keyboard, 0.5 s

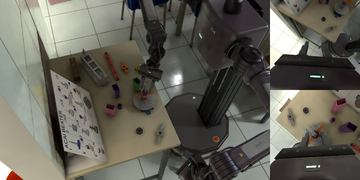R 58 1104 758, -23 86 -45, -89 0 46, 40. L 171 1056 356, -46 77 45, 70 0 71, 44. Base. Camera 1240, 0 83 56, 100 0 0

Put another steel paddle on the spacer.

R> a22 r52 s45 q2
